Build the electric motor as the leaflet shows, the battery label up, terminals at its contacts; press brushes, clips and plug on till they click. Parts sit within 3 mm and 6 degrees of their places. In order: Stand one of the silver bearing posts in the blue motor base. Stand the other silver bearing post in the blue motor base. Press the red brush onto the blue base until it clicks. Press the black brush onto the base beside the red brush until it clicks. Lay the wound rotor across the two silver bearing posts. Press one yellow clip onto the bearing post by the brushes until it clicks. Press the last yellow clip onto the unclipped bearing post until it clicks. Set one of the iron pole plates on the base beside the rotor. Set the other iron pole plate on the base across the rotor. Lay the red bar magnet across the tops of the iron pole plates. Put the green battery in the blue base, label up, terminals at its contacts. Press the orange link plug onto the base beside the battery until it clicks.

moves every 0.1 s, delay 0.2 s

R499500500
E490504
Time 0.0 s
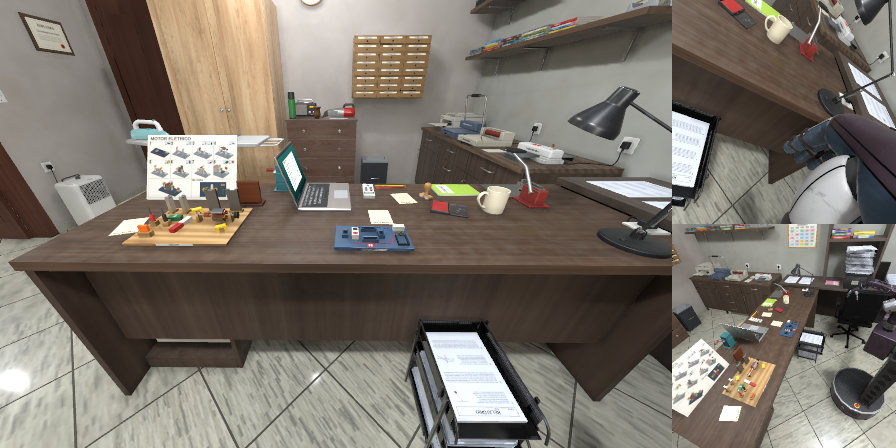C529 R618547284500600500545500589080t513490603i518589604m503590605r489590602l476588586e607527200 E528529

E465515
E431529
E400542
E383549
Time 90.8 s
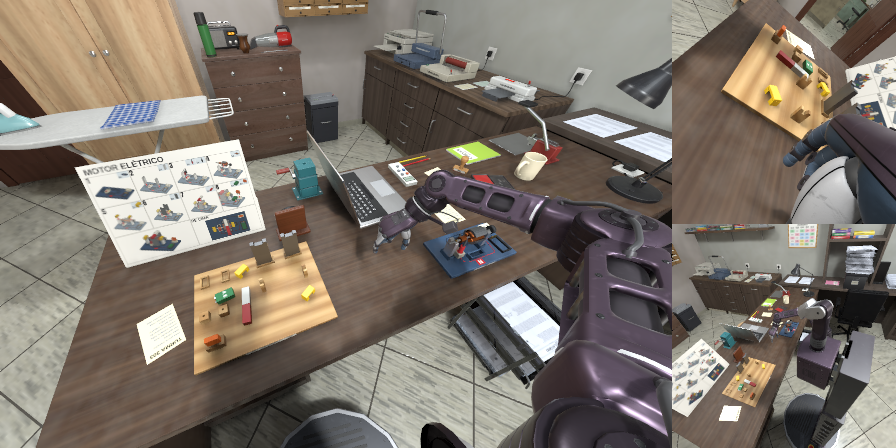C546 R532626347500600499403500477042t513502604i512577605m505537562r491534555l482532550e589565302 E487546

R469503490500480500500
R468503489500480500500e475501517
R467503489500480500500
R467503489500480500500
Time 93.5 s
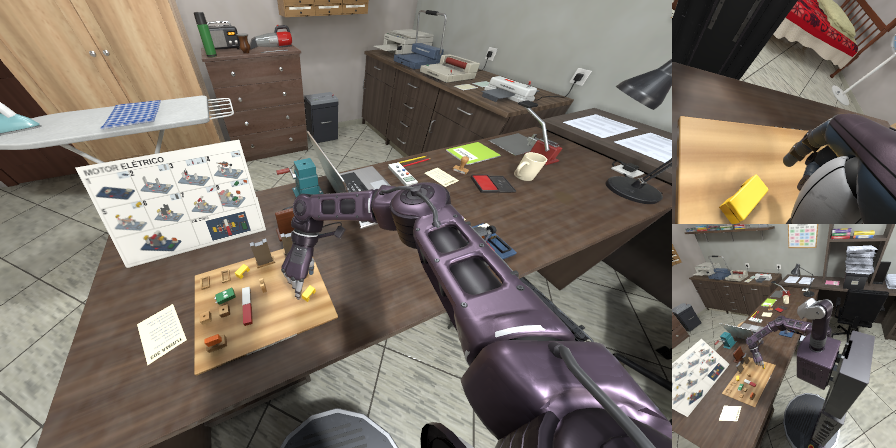C546 R481640330500600500466500406042t513502604i512577605m505537562r491534555l482532550e535569320 E487546

R502499497500508500500t500505500i500495500
R502499497500511500500t500504500i500495500
R502499497499512501500
R502499497499511501500t500513499i501487499m500500498r500500499l500501499
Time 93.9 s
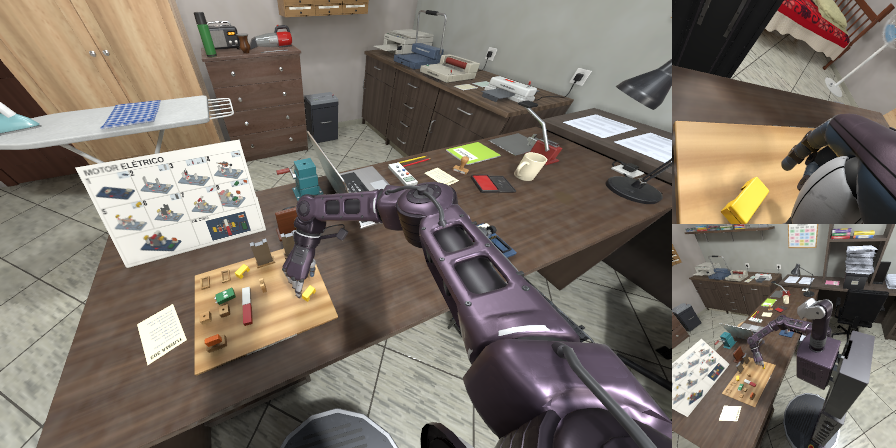C546 R481640329500600500457500410034t513507604i512571605m505537562r491534555l482532550e539569320 E487546

R501500497500508500500t500505500i501494500m500499500r500501500l500501500
R500500497500506500500t500499500i500502500
Rm500500501r500500501l500500501
Rt500496500
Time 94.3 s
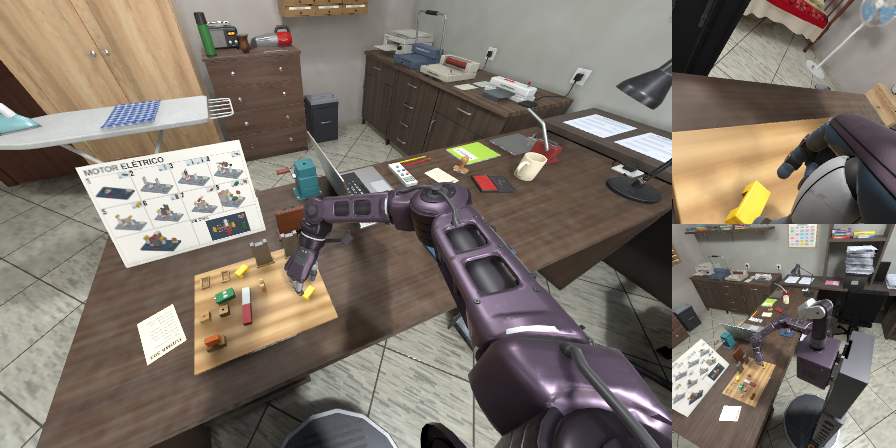C546 R482640329500600499446499416023t513514604i513563605m505536562r492534555l482533550e544569320 E487546

hold
hold
R500505499501500500500
R500512499
R500516499e496507499
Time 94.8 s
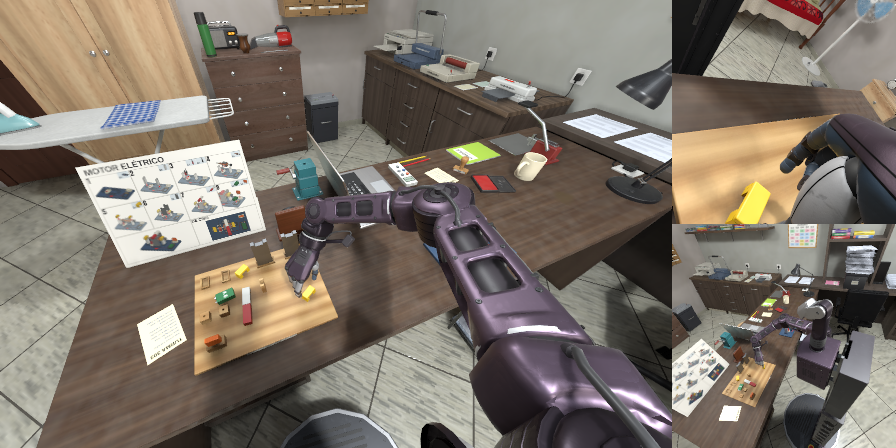C546 R482640329499600499445499416030t513510604i513569605m505537562r492534556l482533550e544569320 E487546

R499517499
R499514500501501499500
R499512499
hold
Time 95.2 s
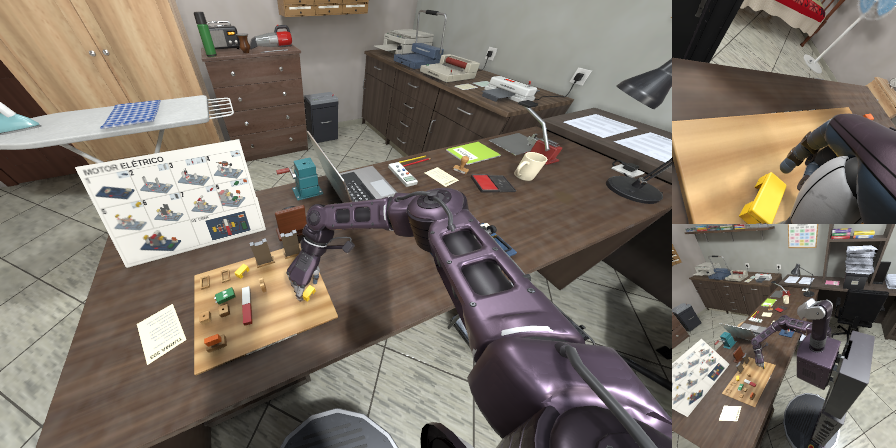C546 R482646329500600500445500416030t513510604i513569605m505537562r492534556l482533550e542572320 E487546

hold
hold
R500500499t500506500i500495500
hold
Ri500495500
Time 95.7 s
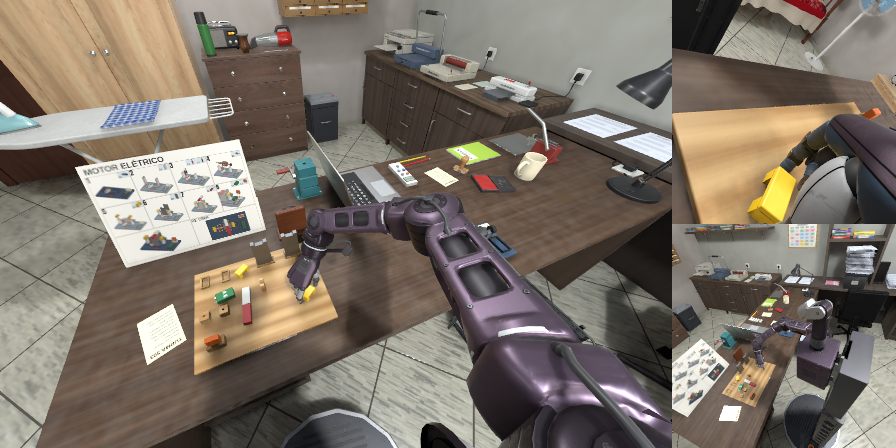C546 R482648329500600500445500417030t513510604i513569605m505537562r492534556l482533550e542574319 E487546

Rt500504500i500495500
Rt500503500i500495500
Rt500503500i500495500
Ri500496499
Rt500511498i501490498m500500498r500500498l500500498
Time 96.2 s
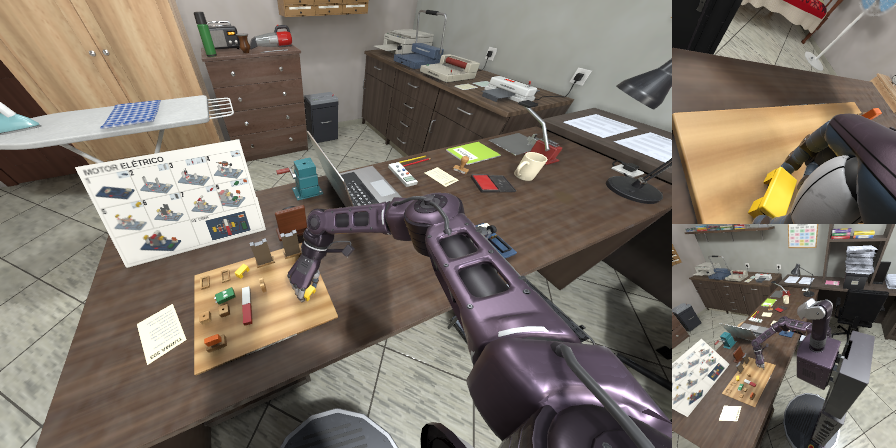C546 R482648329500600500445500417021t513516604i513562606m505537562r492534556l482533550e542574319 E487546

Rt501517496i502484496m500500497l501500498
Rt501518496i502484496r500500497
R499498499t502519496i502482496m500500497l501500498
R499491499i502482495m500500497r500500498
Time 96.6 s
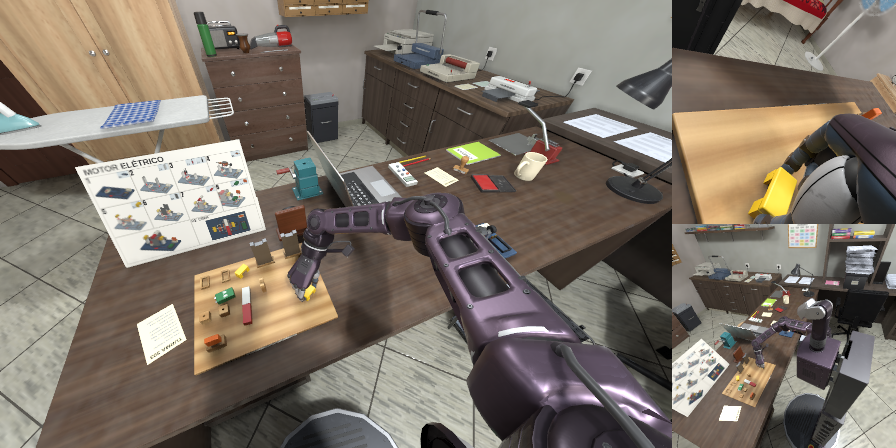C546 R482648329500600500445500417019t513517604i513561605m505537560r492534554l482533549e542574319 E487546

R501484499500501500500r500500498l500500498
R509482502500504500500m500500497r500500498l500500498
R520483505500509500500
R530484509500513500500m500500498r500500498l500500498e536485497
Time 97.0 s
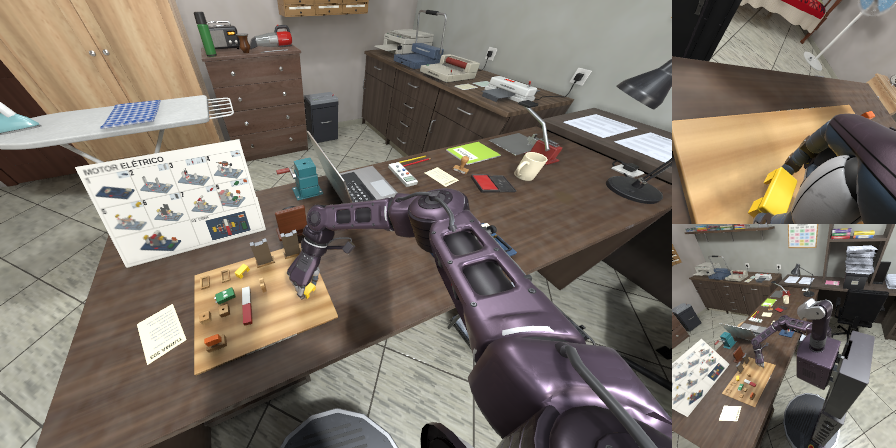C546 R484644329500600500443500418018t513518604i512561605m505537557r492534551l482533546e545571320 E487546

R535485510500516500500m500500498r500500498e541485494
R536487510500519500500e541486492
R535489509499520500500t501518495m500501498r500501498l500501499e539489490
R534490510499520500500
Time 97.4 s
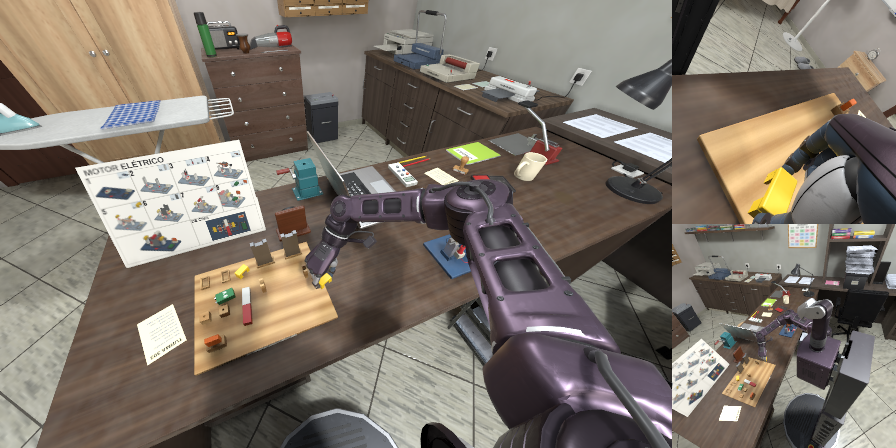C546 R497638333500600501427500432018t513518604i512561605m505537554r492533549l482533545e560565318 E487546

R532491510500520500500
R530492509500519500500
R529492508500519500500r500501499l500501499
R528493508500519500500e528491484
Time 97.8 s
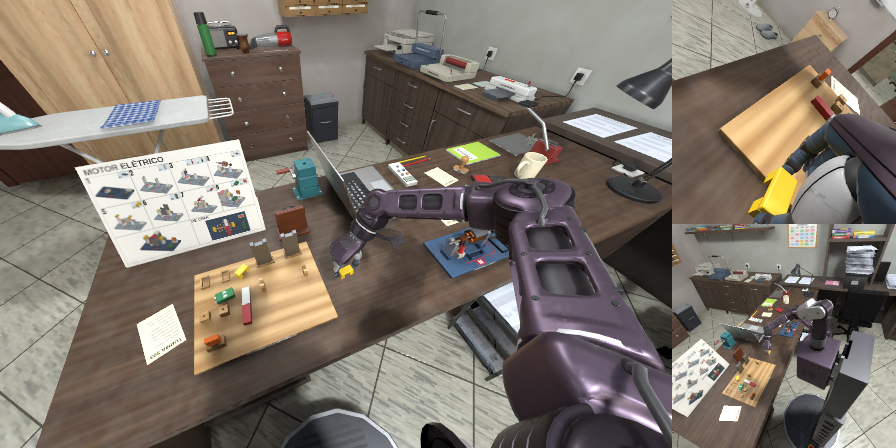C546 R510634338500600500411500455019t513518604i512561605m505538553r492534548l482534544e575562313 E487546

R527493507500520499500e524489485
R527493508500520499500
R527493508500520500500
R527494507500519500500
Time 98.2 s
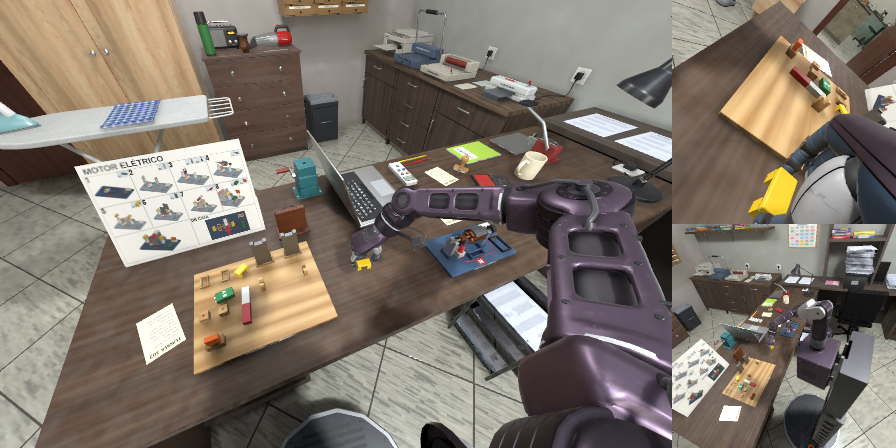C546 R521632341500600500402500481019t513518604i512561605m505538553r492535547l482535543e585559307 E487546

R526494507500519500500
R526494508500520500500
R526494508500520500500
R526494508500519500500
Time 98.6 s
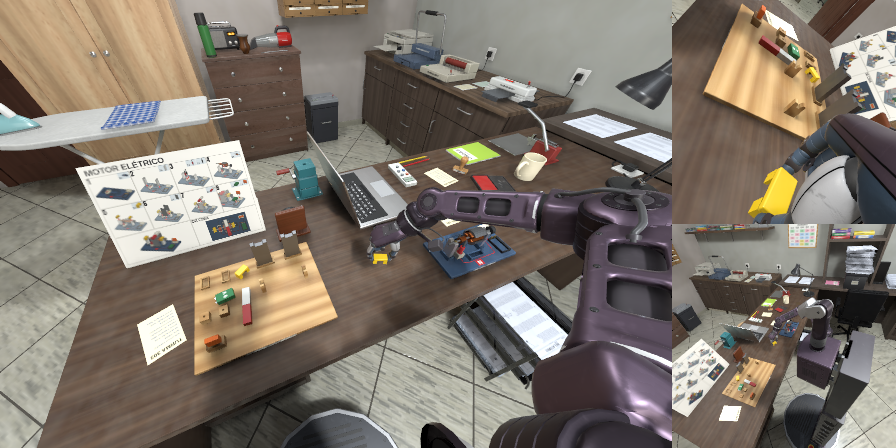C546 R531630345500600500400500505019t513518604i512561605m505538553r492535547l482535543e591557302 E487546

R526494507500519499500
R526495507500520499500
R526494508501520500500
R527495508501520500500
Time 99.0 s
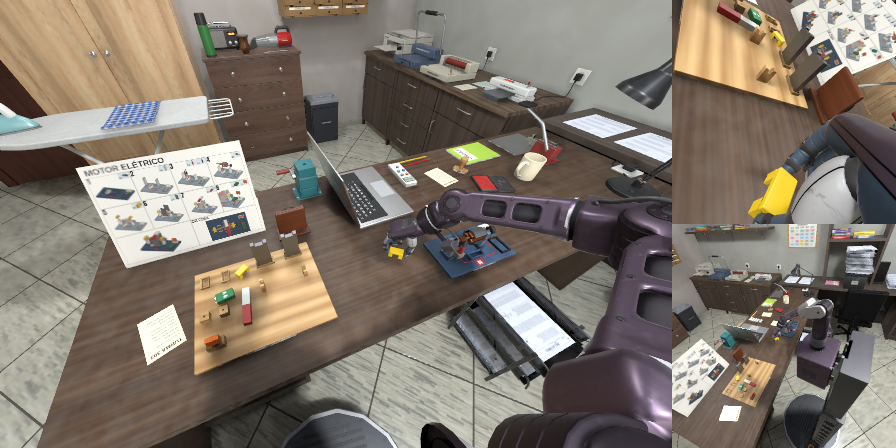C546 R543628348500600499406500535019t513518604i512561605m505538553r492535547l482535543e599556293 E487546

R528494508500520500500
R529495509500520499500e512502484
R530495509500520499500
R530495509500519500500
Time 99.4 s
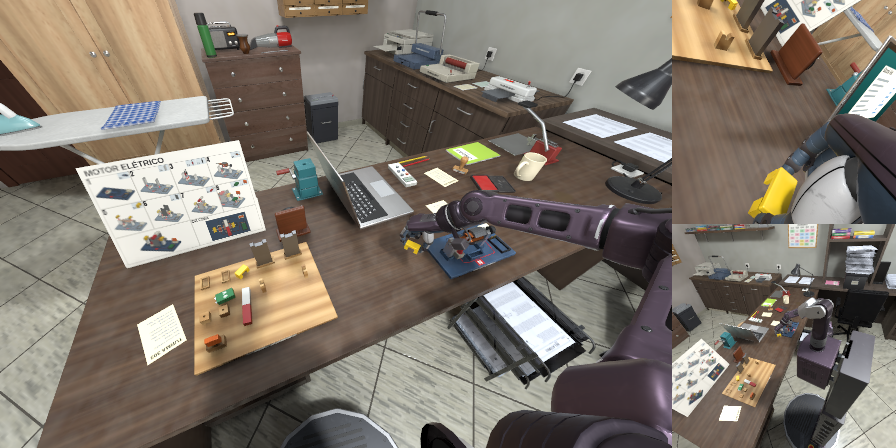C546 R554626352500600500420500560019t513518604i512561605m505538553r492535547l482535543e604555287 E487546

R531494510500519500500
R534495511501520500500
R536496511501520499500
R537497511500518499500t500518495r499501500
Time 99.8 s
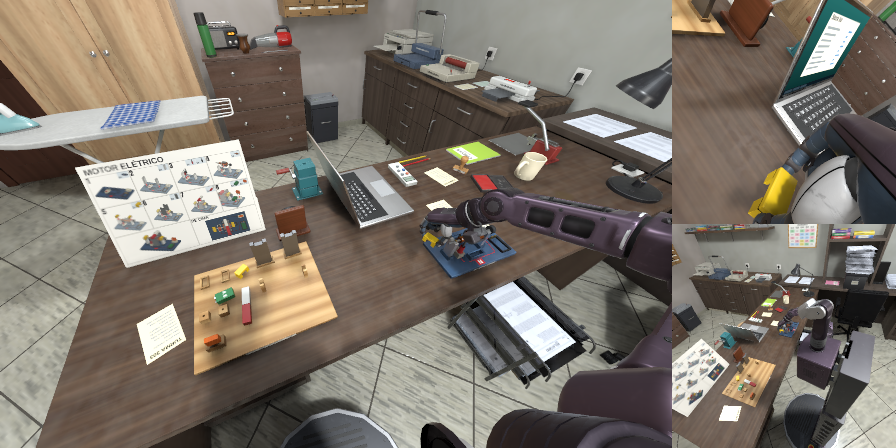C546 R567623357499600500439500579019t513518604i512561605m505538553r492535547l482535543e607555282 E487546

R537498511500517499500
R531503509500514500500
R524507507500510500500
R512511504500505499500
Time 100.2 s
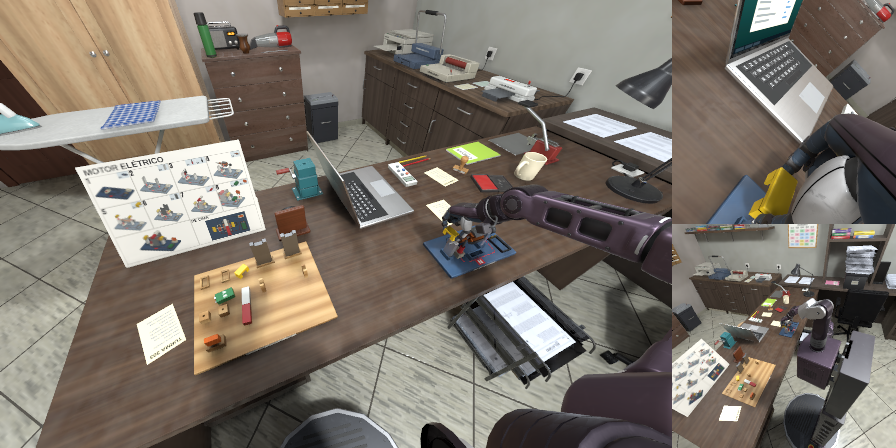C546 R581623361500600500457500590019t512518604i512561605m505538553r491536547l482535543e608556280 E487546

R504513501
R499509500
hold
hold
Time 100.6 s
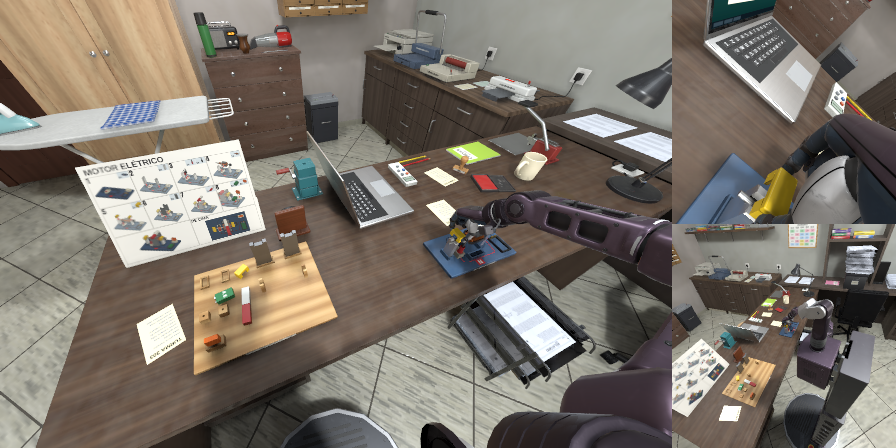C546 R586627362500600500463500593019t512518604i512561605m505538553r491536547l481535543e607557281 E487546

hold
hold
hold
R498499499
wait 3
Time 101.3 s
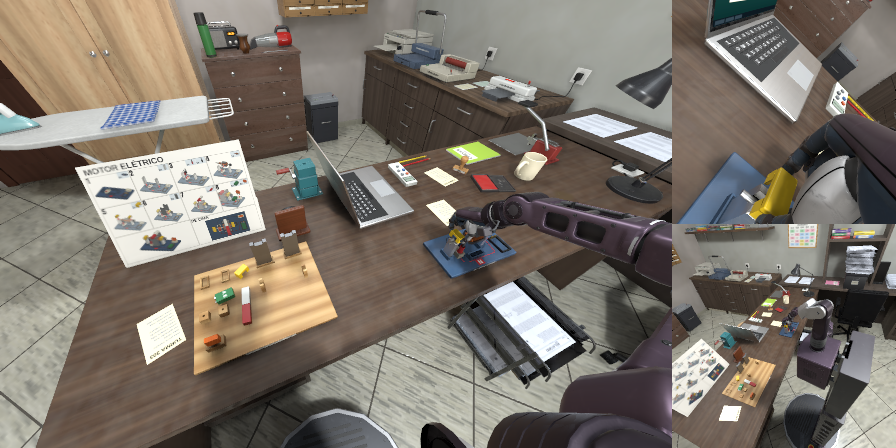C546 R585628362500600500463500593019t512518604i512561605m505538553r491536547l481535543e607557282 E487546

R499500499500501501500
R499502499
R498504499500502500500
R498505499500503500500
R498504499
R499504499
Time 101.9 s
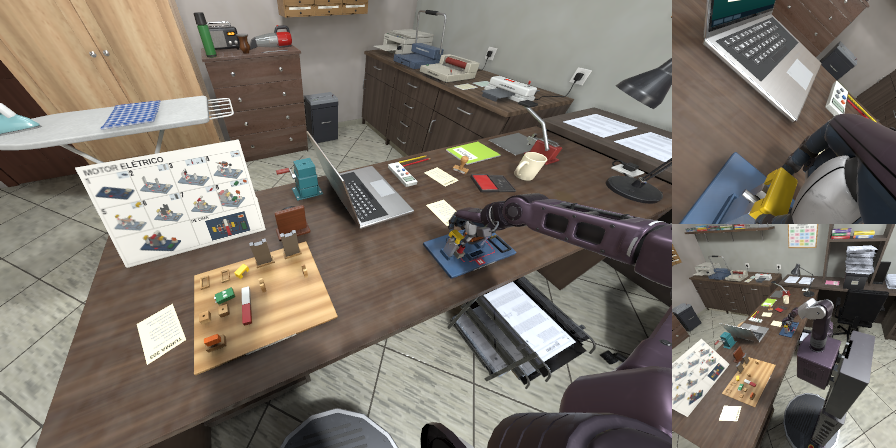C546 R585629362500600500465500594019t512518604i512561605m505538553r491536547l481535543e607557282 E487546

R499505499
R499505499
R499504500
R499504500
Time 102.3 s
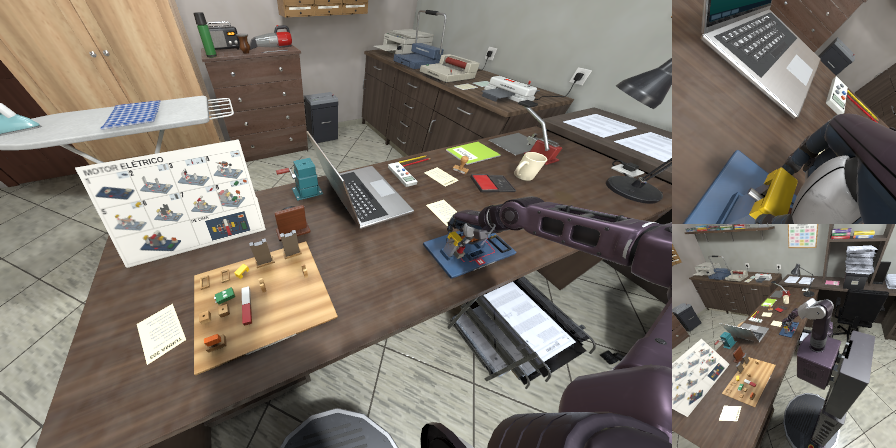C546 R585631362499600500467500594019t512518604i512561605m505538553r491536547l481535543e606558283 E487546

R499503499t503518496
hold
hold
hold
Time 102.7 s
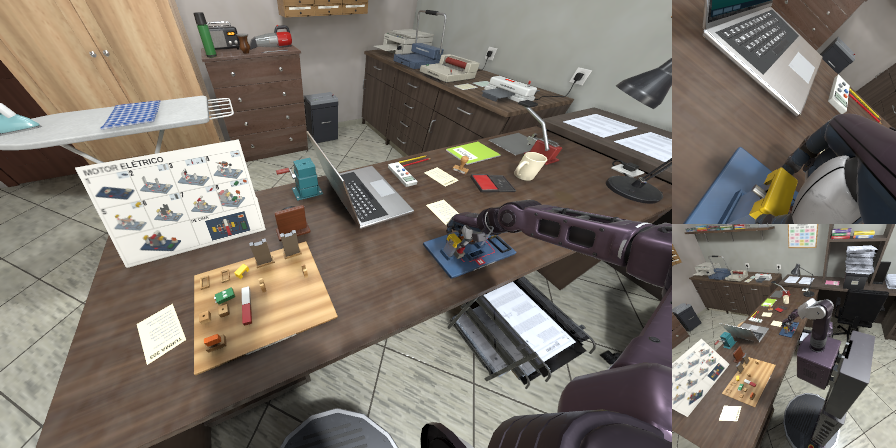C546 R585633362499600500466500594019t512518604i512561605m505538553r491536547l481535543e606558283 E487546

Rt503528491i505473491
R498500499t504537484i506464484
R498502499t504538483i504463482
R498504499t503538483
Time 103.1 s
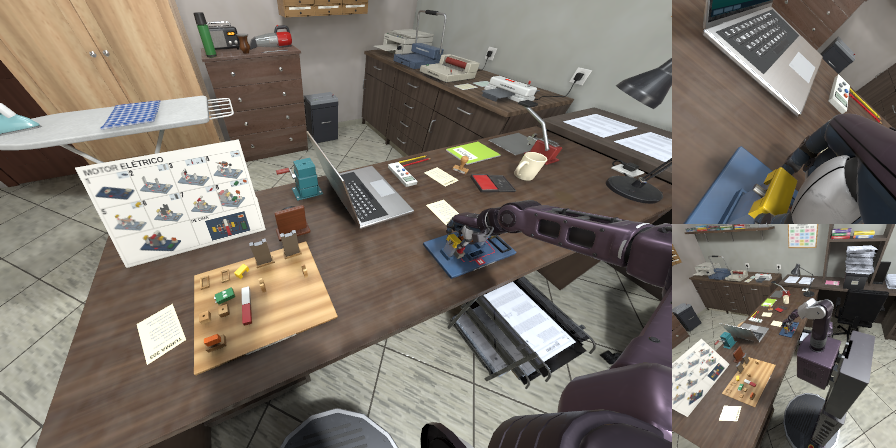C546 R585633362499600500467500594018t513518604i518560606m505538553r491536547l481535543e606558283 E487546

R499505499t505537483
R499507499t507537483
R499508500
R499510500
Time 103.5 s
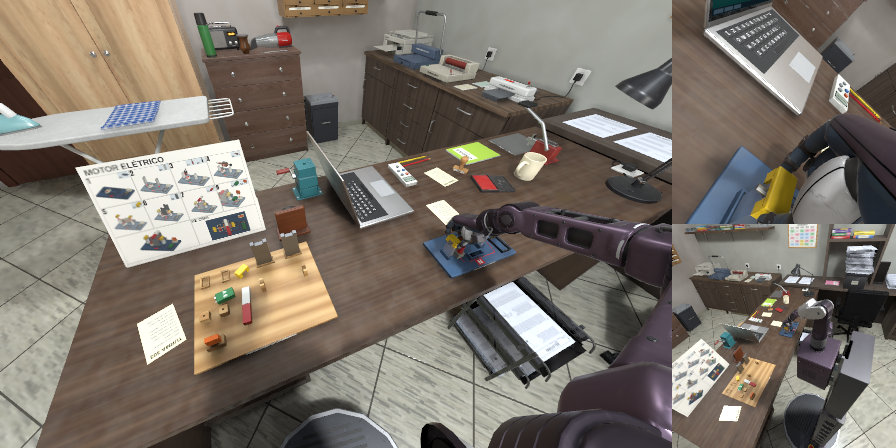C546 R585634363499600500467499594017t511519604i514560605m505538553r491536547l481535543e606559284 E487546

R500512499
R500514499
hold
hold
